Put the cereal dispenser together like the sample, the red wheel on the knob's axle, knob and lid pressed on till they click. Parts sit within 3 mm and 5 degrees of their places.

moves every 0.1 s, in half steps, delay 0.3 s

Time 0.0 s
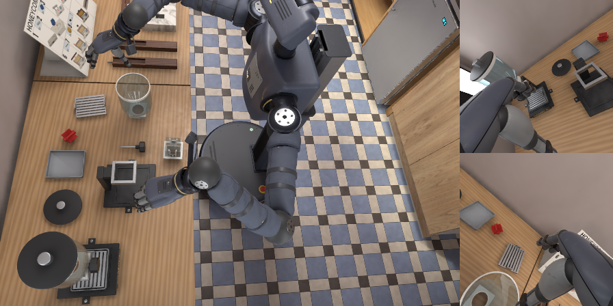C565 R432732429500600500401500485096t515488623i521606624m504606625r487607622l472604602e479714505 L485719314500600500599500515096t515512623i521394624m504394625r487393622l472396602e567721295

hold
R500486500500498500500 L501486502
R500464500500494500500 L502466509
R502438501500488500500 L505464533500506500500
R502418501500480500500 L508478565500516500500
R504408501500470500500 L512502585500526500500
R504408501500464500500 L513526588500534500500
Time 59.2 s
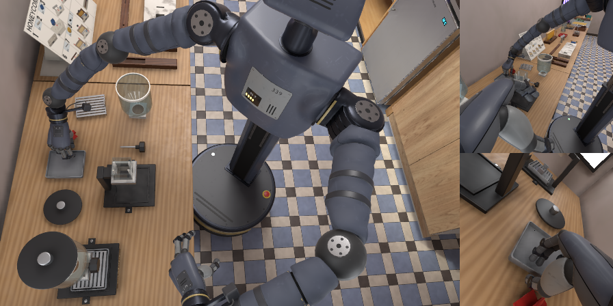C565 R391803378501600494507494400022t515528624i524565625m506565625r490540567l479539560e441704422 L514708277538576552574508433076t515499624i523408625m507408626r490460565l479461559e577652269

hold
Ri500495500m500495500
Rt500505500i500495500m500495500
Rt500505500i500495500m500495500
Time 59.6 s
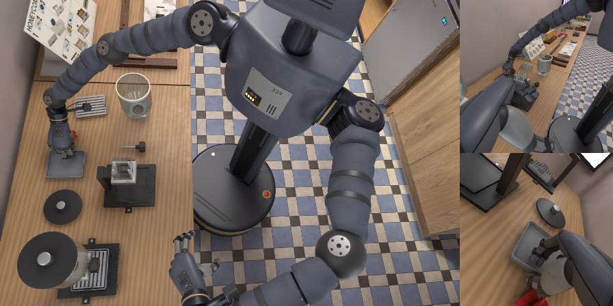C565 R391803378501600495506494400014t515533625i524562625m506561626r490540567l479539560e441704422 L514708277538576552574508433076t515499624i523408625m507408626r490460565l479461559e577652269

Rt500505500i500495500m500494500
Rt500505500i500494500m500494500
Rt500505500i500495500
R500496500498500501500t501507497i499497498m500497497r500500499l500500499
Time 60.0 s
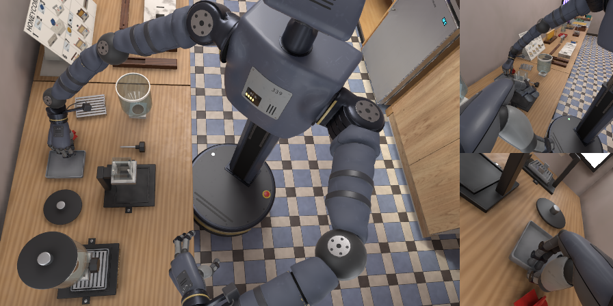C565 R391803378501600495506494400003t515538625i524556626m506555626r490540567l479539560e441704422 L514708277538576552574508434076t515499624i523408625m507408626r490460565l479461559e577652269

R499488502492500500500t501515494i498495497m500494496r500500497l500500497
R501476504482500499500t502521491i497492496m499491495l501500497
R501466504473500498500t502519492m499491495r500500497
R503462505471500498500i498490496m499490494r500500497l501501497
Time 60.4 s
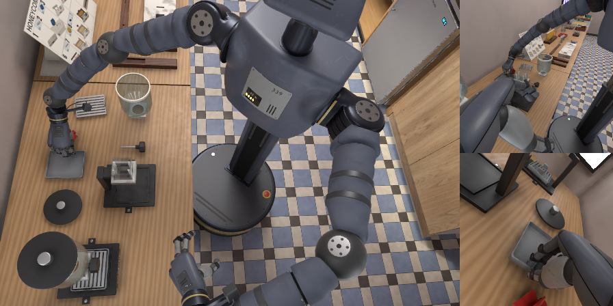C565 R391801378501600492506492401000t515540624i524554625m506554625r490540565l479539559e441703423 L514708277538576552574508434076t515499624i523408625m507408626r490460565l479461559e577652269

R501464504473500498500r500500497
R501472502479500500500m499489495r500500497l500500498
R499482502485500500500r500500497l500500498
R500488500492500500500
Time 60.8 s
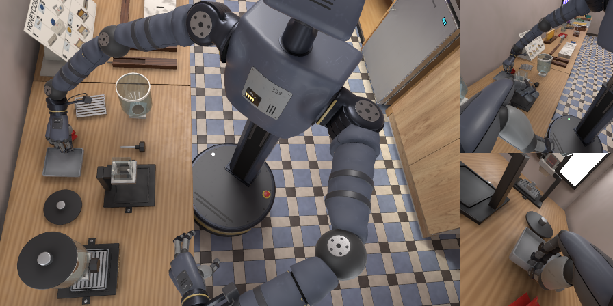C565 R391795378502597475506475403000t515541624i523554626m506554625r490540562l479540556e441703428 L514708277538576552574508434076t515499624i523408625m507408626r490460565l479461559e577652269

R502496501496500499500m499489494r500501497l500501498
R500498500
hold
Rr499501499l500501499
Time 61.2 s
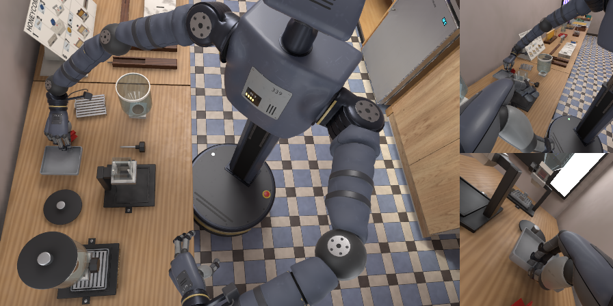C565 R391791378502594466506466406000t515541624i524554626m506554626r491540558l479540553e442703431 L514708277538576552574508434076t515499624i523408625m507408626r490460565l479461559e577652269

R502488494
R502468486
R503446468500504500500r500502499
R511432443500510500500
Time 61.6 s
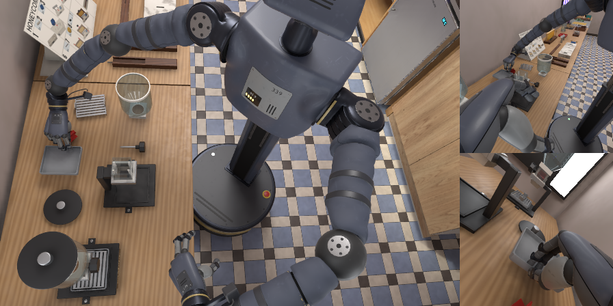C565 R391791377502594466506466406000t515541624i524554626m505554626r490541557l478541552e442702431 L514708277538576552574508434076t515499624i523408625m507408626r490460565l479461559e577652269

R521426425498518501500
R528430414498528501500
R536438408498534501500
R545446407498536501500
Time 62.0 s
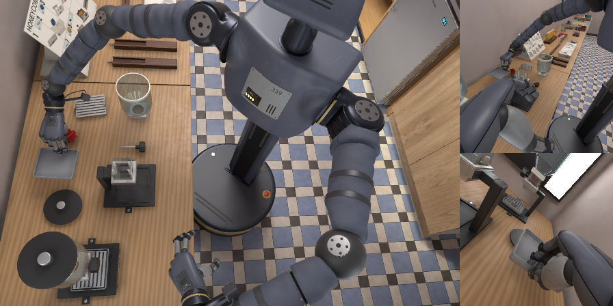C565 R393778367499594466499466406000t515541624i524554626m505554626r490543556l478541551e439690441 L514708277538576552574508433076t515499624i523408625m507408626r490460565l479461559e577652269

R555454408499538502500
R561460410499540502500
R570472412499540502500
R577480417499538502500
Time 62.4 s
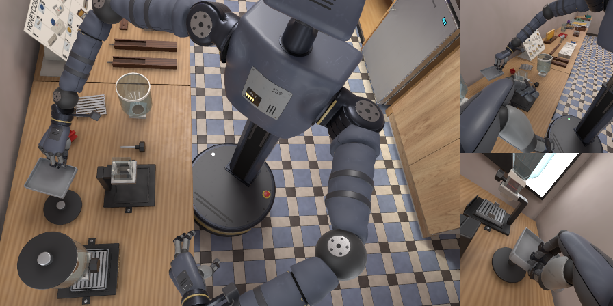C565 R402766347489594467475465410000t515541624i524554626m505554626r490543556l478541551e438685445 L514708277538576552574508433076t515499624i523408625m507408626r490460565l479461559e577652269

R584488423499538502500
R588498428501540502500
R592508436501540502500t501517493
R597516441501540502500
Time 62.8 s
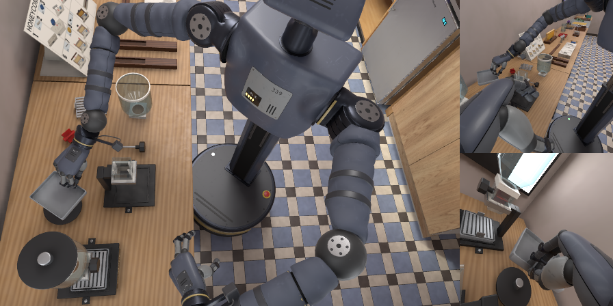C565 R418761329480594471451465420000t515541624i524554626m505554626r490543556l478541551e441697439 L514708277538576552574508433076t515499624i523408625m507408626r490460565l479461559e577652269

R600524451501540502500e562592412
R602532460501540504500e573582411
R601540470501538504500
R602548480501538502500
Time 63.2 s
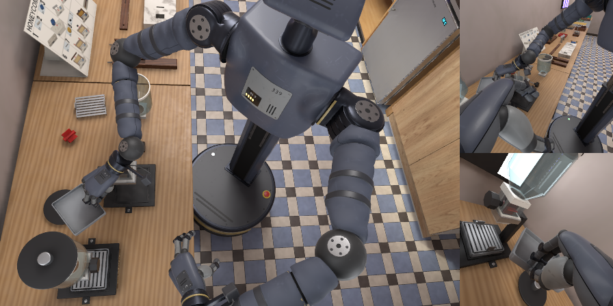C565 R438764317472594479430465438000t515541624i524554625m505554626r490543556l478541551e452718422 L514708277538576552574508433076t515499624i523408625m507408626r490460565l479461559e577652269

R598556494502540501500
R591564509501540502500
R577570527501538502500e583534466
R557572548502536501500e566524489
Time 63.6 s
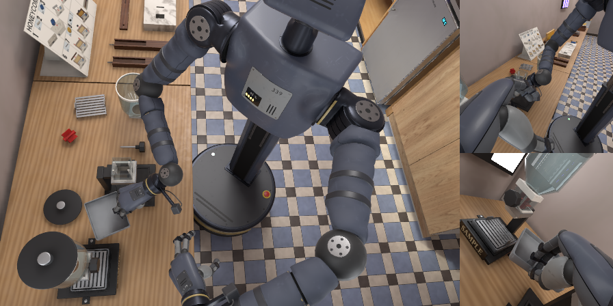C565 R459774313466593489415464461000t515541624i524554625m505554626r490543556l478541551e472732405 L514708277538576552574508433076t515499624i523408625m507408626r490460565l479461559e577651269

R529566563502530501500e545518511
R507556569502520501500
R493538558500510500500
R489524543500506500500
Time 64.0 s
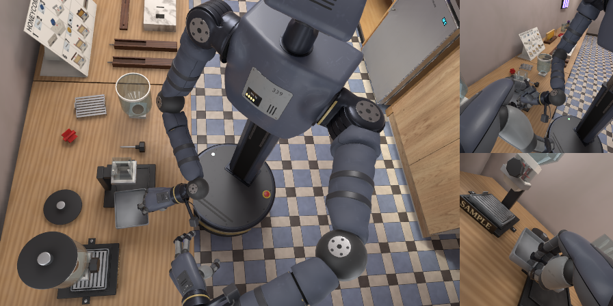C565 R472789322463593499408463483000t515541624i524554625m505554626r490543556l478541551e487738402 L514708277538576552574508433076t515499624i523408625m507408626r490460565l479461559e577652269

R493512525
hold
hold
R501500498
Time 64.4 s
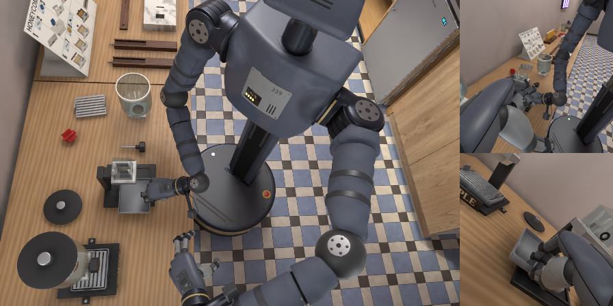C565 R470795332463593501408463489000t515541624i524554625m505554626r490543556l478541551e487739409 L514708277538576552574508433076t515499624i523408625m507408626r490460565l479461559e577652269

R500500500
R498500506498500501500
R495498515495500503500
R492500527493500502500
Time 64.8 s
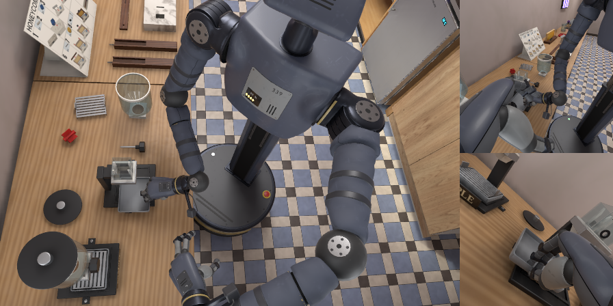C565 R470796332463593501408463489000t515541624i524554625m505554626r490543556l478541551e487739409 L514708277538576552574508434076t515499624i523408625m507408626r490460565l479461559e577652269

R485504535493500502500
R478504539493500502500
R476504539493500504500
R483506530
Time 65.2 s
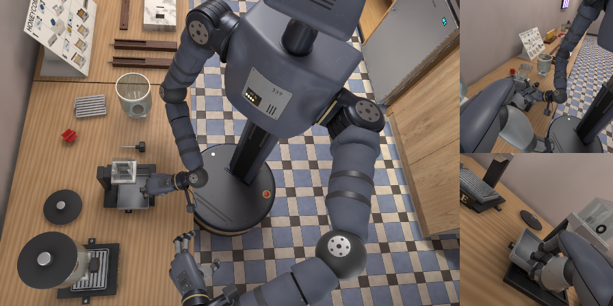C565 R468796337462592497408461490000t515541624i524554625m505554626r490543556l478541551e485739415 L514708277538576552574508434076t515499624i523408625m507408626r490460565l479461559e577652269

R493512515498500501500
R498512508
R500506513t501516493i498489495m500489493
R500502515504500499500e490496505
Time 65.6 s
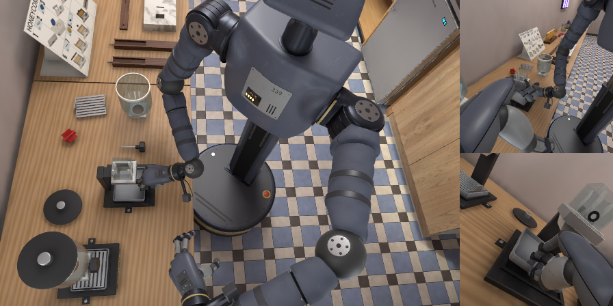C565 R464797343460591493409460492000t515541624i524554625m505554626r490543556l478541551e483738421 L514708277538576552574508434076t515499624i523408625m507408626r490460565l479461559e577652269

R501504504511500497500
R498506499512500495500
R500504500
hold
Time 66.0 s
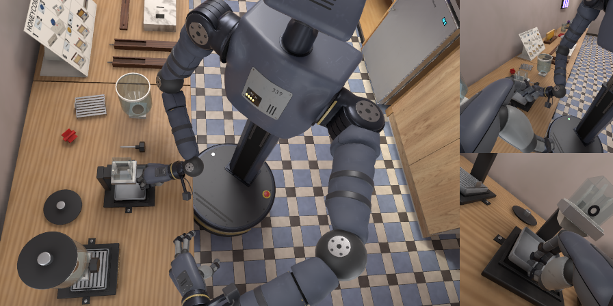C565 R464799344461592496408461490000t515540624i524553625m506553625r490543556l478541551e482738421 L514708277538576552574508434076t515499624i523408625m507408626r490460565l479461559e577652269

R501500502502500501500
hold
hold
Rt500509497i498495498m500495497
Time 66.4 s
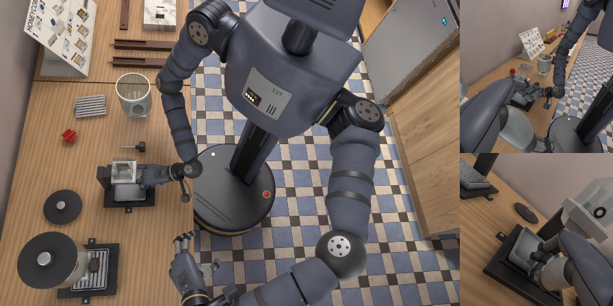C565 R465799344462593499408463489000t515540624i524553625m506553625r490543556l478541551e482738420 L514708277538576552574508434076t515499624i523408625m507408626r490460565l479461559e577652269

Rt501500500i500499500m500499500
Rt500498500i500501500m500501500
Rt500497500i500502500m500502500
Rt499497499i500504499m500504499
Rt499497500
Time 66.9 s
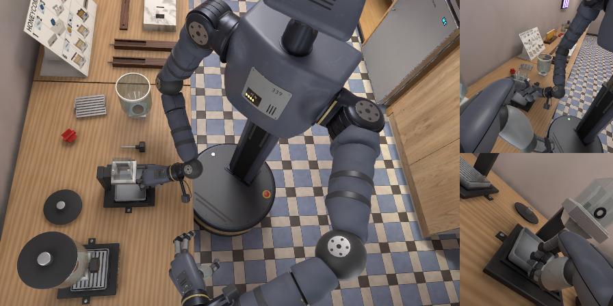C565 R465799344462593499408463489000t516539624i524555625m506554626r490543556l478541551e482738420 L514708277538576552574508434076t515499624i523408625m507408626r490460565l479461559e577652269

hold
hold
R502500501499500496500t500498500
R508500500502502486500
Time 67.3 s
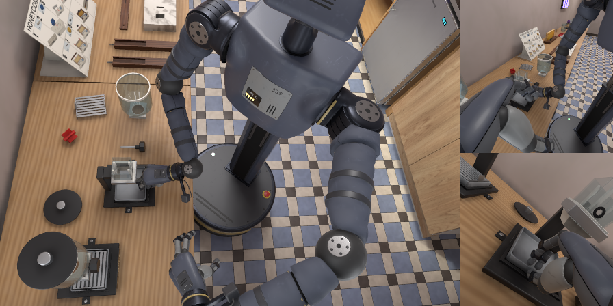C565 R464799344462593499408462489007t515536623i524558624m506558625r490543556l478541551e482738421 L514708277538576552574508433076t515499624i523408625m507408626r490460565l479461559e577652269

R512500502502502480500t500498500
R513504500501500482500m500501500r500499501l500499501
R511496499502500488500t500500501
R512476493t500501500i500499500
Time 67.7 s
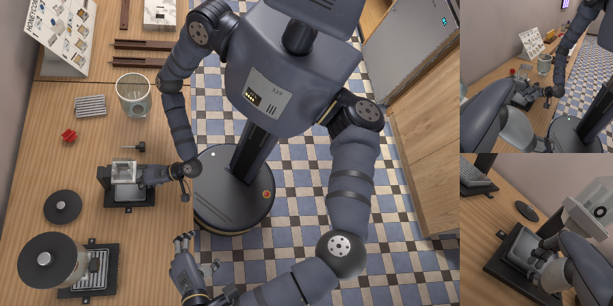C565 R466799345468595500406469490009t515535623i525559625m506559625r490543556l478541551e482737421 L514708277538576552574508433076t515499624i523408625m507408626r490460565l479461559e577652269

R520464483
R534466471r500500502l501500502
R539474468t500499500i499501500
R533482472r500499506l501499505
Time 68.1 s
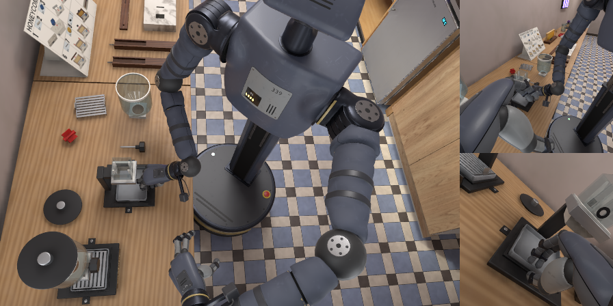C565 R469796344476597501404476489010t515535624i525559625m506560625r490542557l478540552e482738421 L514708277538576552574508433076t515499624i523408625m507408626r490460565l479461559e577652269

R520490483i499501501m500501501r500499504l500499504e506502481
Rt500499501r500500503l500499504
Rr500500502
Rr500500502
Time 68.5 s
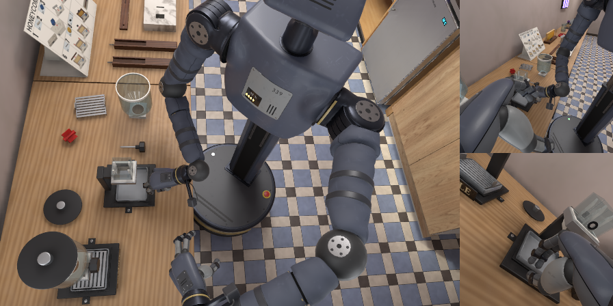C565 R476791338475597501404476489011t515534624i524560625m506560625r490541561l479540556e486739416 L514708277538576552574508434076t515499624i523408625m507408626r490460565l479461559e577652269

Rl500500501
Rt500499500i500502500m500499499
Rt500489502i500514503m499492492r500500501
Rt500473502i497530502m499482475
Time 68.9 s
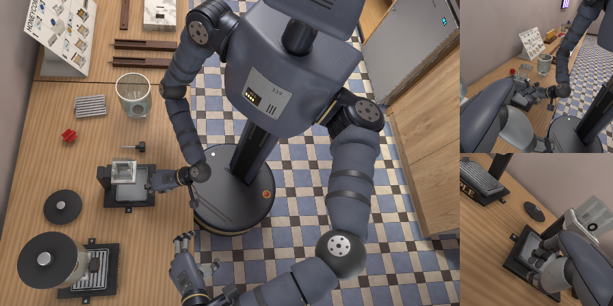C565 R476791337475597501404476489012t515533625i524560626m506561626r490541565l478539559e485739415 L514708277538576552574508433076t515499624i523408625m507408626r490460565l479461559e577652269

Rt500462499i493537498m500484460r500499501
Rt501466496i494530495m501493462
Ri495516496m501500478
Rt500491498m500500492
Rm500501496
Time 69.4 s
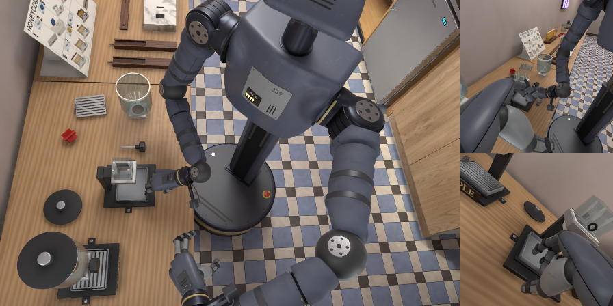C565 R476791337475597501404476489051t515502626i519595627m506542591r490541566l478539559e485739415 L514708277538576552574508434076t515499624i523408625m507408626r490460565l479461559e577652269

hold
hold
R510484486500498500500t500507501i499488501
R519466472500494500500t500512501i499484501
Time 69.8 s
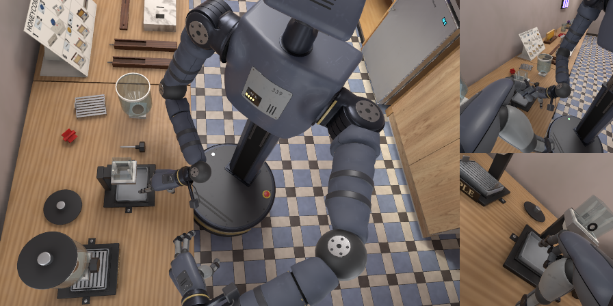C565 R476791337475597501404476489072t515488623i516605624m506543575r490540566l478539559e485739415 L514708277538576552574508434076t515499624i523408625m507408626r490460565l479461559e577652269

R505444456499484496500t500514501i500486501
R483432445502476494500t500513500i500487500
R465434450502468492500t500513500i500487500e444478483
R454444459503464490500t500513500i500489500e434470499
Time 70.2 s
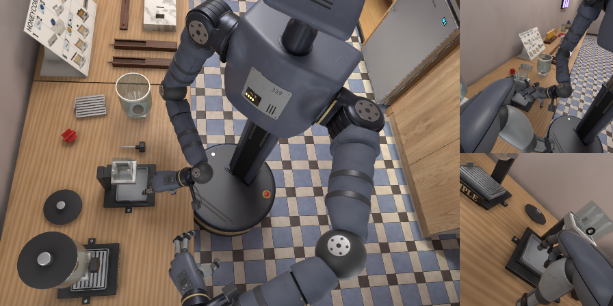C565 R478786333476597500404476486056t515497624i515591625m506544574r490540566l478539559e485739412 L514708277538576552574508433076t515499624i523408625m507408626r490460565l479461559e577652269

R447450467503462490500t500512500i500488500e431466508
R445452473503464490500t500510500i500488500e432464511
R442454476503464490500t500509500i500488500
R437456479502462492500t500509500i500494500
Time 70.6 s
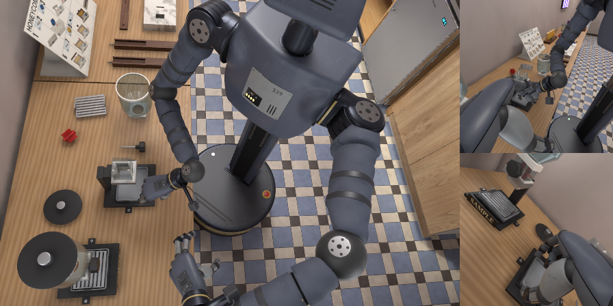C565 R471773323482598497409482463032t515513624i515577625m506544574r490540566l478539559e472733410 L514708277538576552574508434076t515499624i523408625m507408626r490460565l479461559e577651269

R434460482504462493500t500510500i500494500
R433462488504464493500t500502500i500498500
R431464494505464491500t500504499i501491498m500500499r500500499l501500499
R431468500506462493500t500503500i500498500m500499500r500500501l501500500
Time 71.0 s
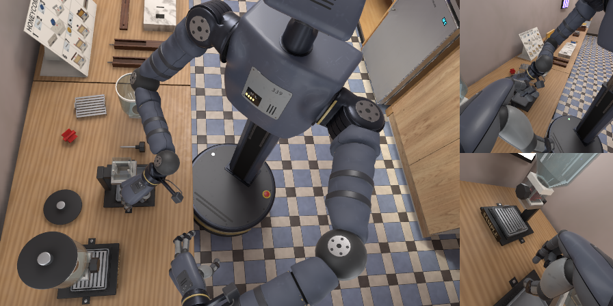C565 R458764318489599496422489439014t515525624i515565626m506544574r490540566l478539559e458724414 L514708277538576552574508434076t515499624i523408625m507408626r490460565l479461559e577652269

R429470506506462493500t500504500m500500501r500500501
R430474512508464494500t500503501m500500501
R429478520508464494500t500506498i501494498m500500499r500500499
R431484527508464494500t500502500i500501500m500500499r499500500
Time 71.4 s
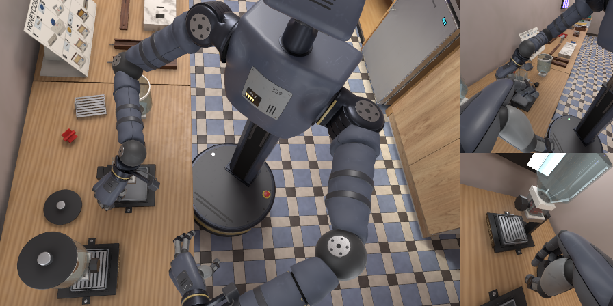C565 R444757317495600498441496419006t515530624i516559625m506543574r490540566l479539559e447712419 L514708277538576552574508434076t515499624i523408625m507408626r490460565l479461559e577652269

R433488536507464496500i500502500
R437494542507462496500t500498501
R444500548507462496500
R448504553509462498500r501500500
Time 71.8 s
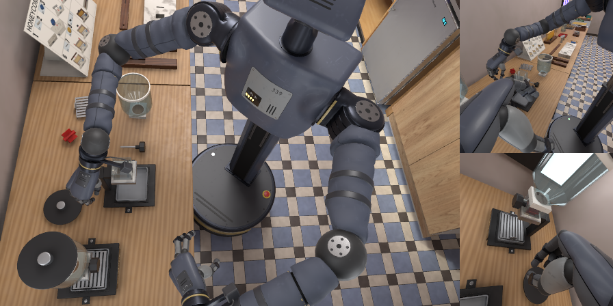C565 R429752322499600504465503407002t515534624i516558625m506543574r490540566l479539559e440701424 L514708277538576552574508434076t515499624i523408625m507408626r490460565l479461559e577652269

R454510557509462498500
R459514561509462498500
R463518562508462500500
R466522563510462501500
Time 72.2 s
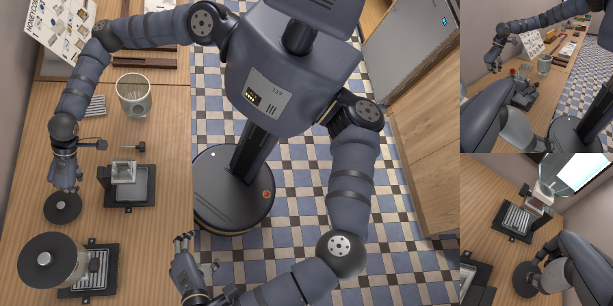C565 R418752331499600509488509401004t515533625i516560625m506543574r490540566l479539559e438696428 L514708277538576552574508434076t515499624i523408625m507408626r490460565l479461559e577652269

R470526564510462501500
R474528565510464503500
R476530566510464503500
R479532565510462503500
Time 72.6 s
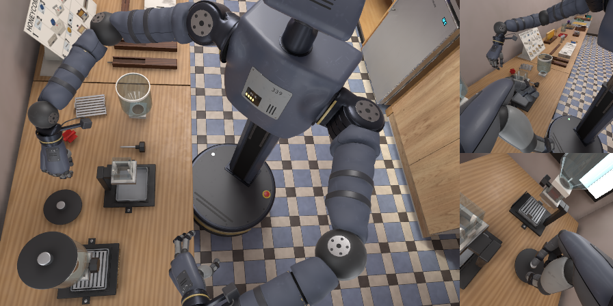C565 R408757346496599516519516403004t515533625i516560625m506543574r490540566l479539559e437693432 L514708277538576552574508434076t515499624i523408625m507408626r490460565l479461559e577652269

R480534565510462503500e500494506
R483536564509462505500
R483536564508462507500
R485542564509462505500
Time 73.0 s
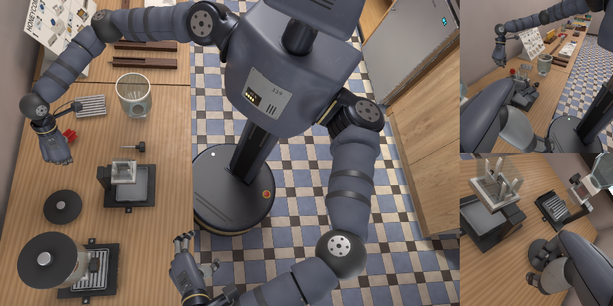C565 R404762359490598519541522412004t515533625i516560625m506543574r490540566l479539559e437693433 L514708277538576552574508434076t515499624i523408625m507408626r490460565l479461559e577652269

R483548564507464504500
R483554564507466506500
R481556557505474506500
R481554549503482503500
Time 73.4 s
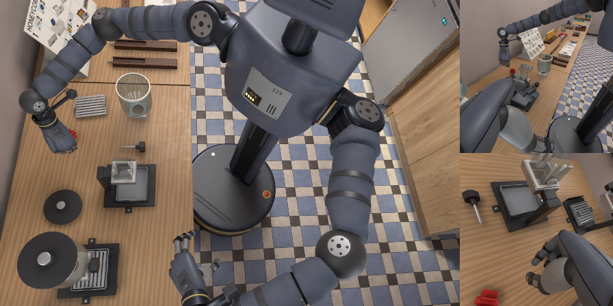C565 R399772374480596521565529430004t515533625i516560625m506543574r490540566l479539559e438693435 L514708277538576552574508434076t515499624i523408625m507408626r490460565l479461559e577652269

R484542533501490502500
R488530519501496502500
R495516509
R499504502
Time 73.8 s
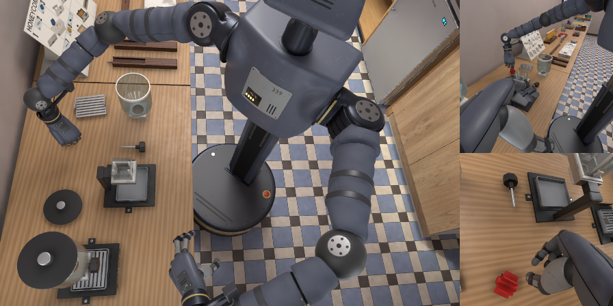C565 R395783386473594520575533443004t515533625i516560625m506543574r490540566l479539559e439697434 L514708277538576552574508434076t515499624i523408625m507408626r490460565l479461559e577652269

hold
hold
R494514505
R486530511
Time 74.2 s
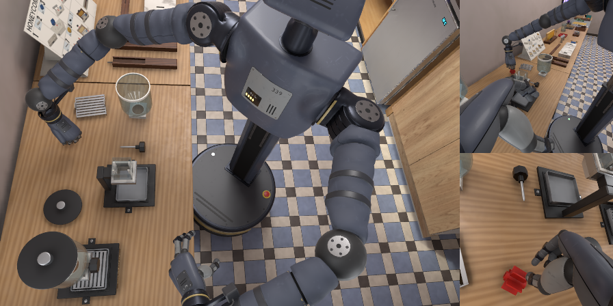C565 R393786387472594520576534444004t515533625i516560625m506543574r490540566l479539559e440698433 L514708277538576552574508434076t515499624i523408625m507408626r490460565l479461559e577651269

R482538511
R482538511
R487530509
R491522508
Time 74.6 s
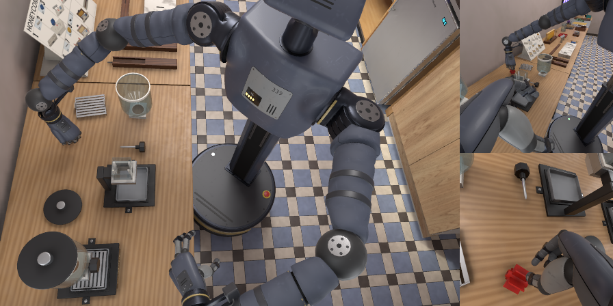C565 R392790389473594520576534444004t515533625i516560625m506543574r490540566l479539559e440701428 L514708277538576552574508434076t515499624i523408625m507408626r490460565l479461559e577652269

R494512505
hold
hold
hold
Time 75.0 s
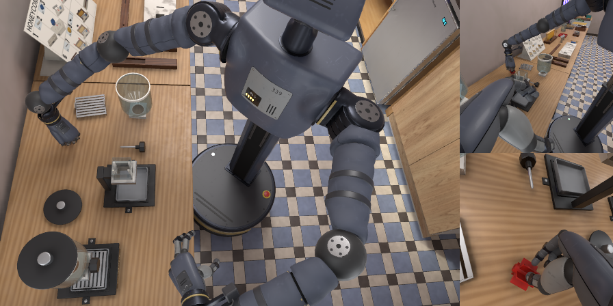C565 R389796391473594520576534444004t515533625i516560625m506543574r490540566l479539559e441704422 L514708277538576552574508433076t515499624i523408625m507408626r490460565l479461559e577651269

Rt500505500i500497501
Rt500506500
Ri501495500m500500501
Rt500505500i501493500
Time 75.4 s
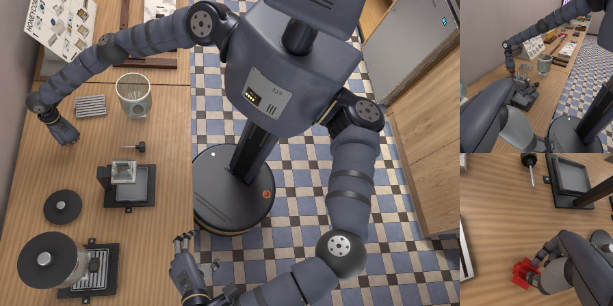C565 R389797391472594520576534444004t515533625i516560625m506543574r490540566l479539559e441704422 L514708277538576552574508434076t515499624i523408625m507408626r490460565l479461559e577652269

R500496500t500505500i501493500
R500478500t500502499i500497499
R500462500t501506497i501494497m500500498r500500498l500500499
R499458502t501511495i501491496m500500497r500500497l500500497
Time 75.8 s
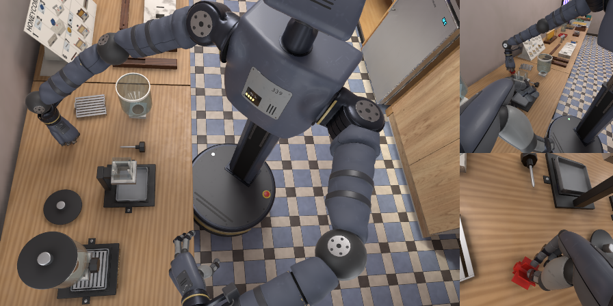C565 R389796391472594520576534444000t515539625i517555626m506543575r490540566l479539559e441704422 L514708277538576552574508434076t515499624i523408625m507408626r490460565l479461559e577652269

R501466502t501514495i501493496m500500497
R500480500t502515495m500500497r500500497l501500497
R500492500t502513495m500500497r500500497
Rt502511496i502490496m500500497l501501498
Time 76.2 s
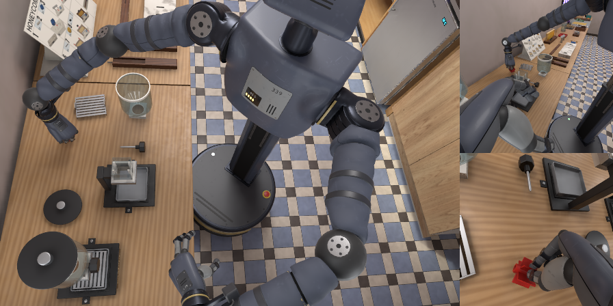C565 R389789391472594520576534444000t515538625i517551625m506544572r491540564l479539557e440700429 L514708277538576552574508434076t515499624i523408625m507408626r490460565l479461559e577652269

Rt502509497m500500497r499500497l500500498
R501496498
R502478492m500500497r500501497l500500498
R506456481498504499500e490474518
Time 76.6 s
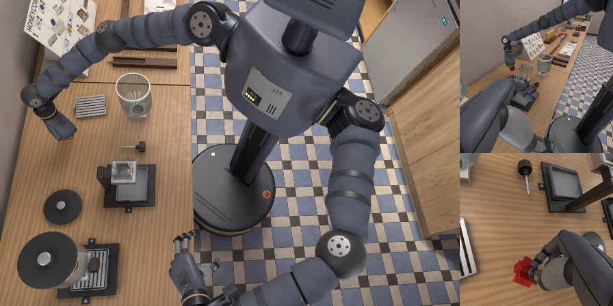C565 R389788391472594520576534444000t515541623i517554625m506544569r491540561l479540555e440699430 L514708277538576552574508434076t515499624i523408625m507408626r490460565l479461559e577652269

R515436458493514496500m500500497r500501498l500501498
R525426439491526495500
R533426424489532495500
R540428422487534494500m500501498r500501499l500501499
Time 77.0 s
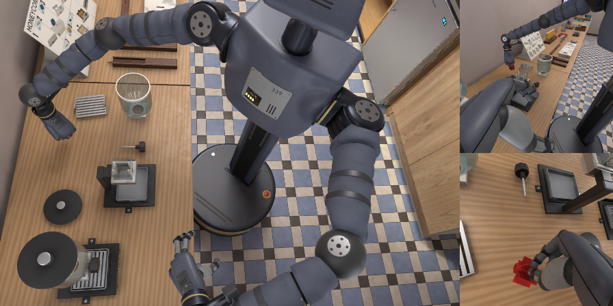C565 R389781388473594520574533442000t515541624i517554625m506544565r490541558l479540552e438695433 L514708277538576552574508434076t515499624i523408625m507408626r490460565l479461559e577651269

R546432422485534495500
R553434426485534495500
R560434432485536495500r499502499l500501500
R565434438483536495500
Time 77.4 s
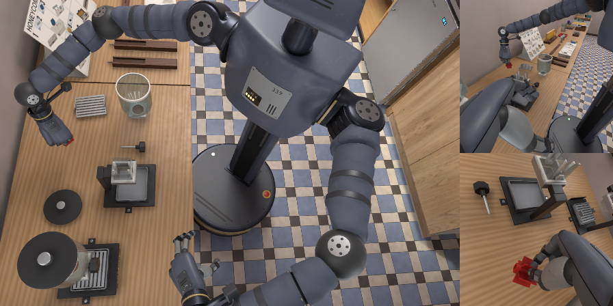C565 R397766372481597517560525424000t515541624i517554625m506544563r490541557l478541551e438690438 L514708277538576552574508434076t515499624i523408625m507408626r490460565l479461559e577651269

R571436444483536495500
R578440450483536495500e501464532
R584442458481534494500
R589446468479534494500
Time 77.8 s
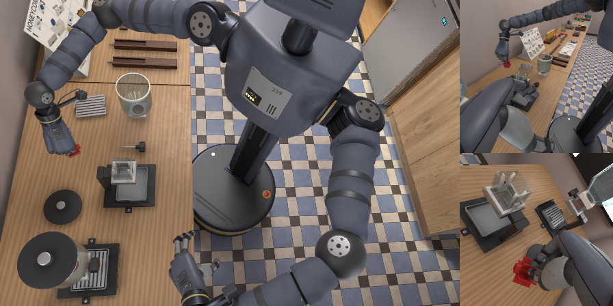C565 R411752357487599509538513409000t515541624i517554625m506545562r490543556l478542551e438685444 L514708277538576552574508433076t515499624i523408625m507408626r490460565l479461559e577651269

R596452479480534496500
R600460486482534499500
R594478493484526497500
R580498497488518498500
